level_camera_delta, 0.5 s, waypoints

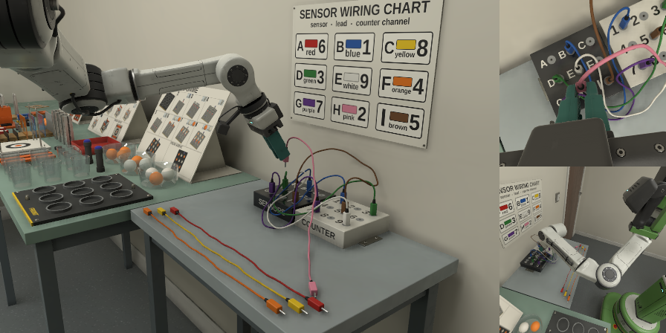R 75 263 1016, 48 86 19, 37 0 -93, 11. Base. Camera 418, 0 28 96, 100 0 0

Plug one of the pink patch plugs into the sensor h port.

R499559501501500497489 B500500500
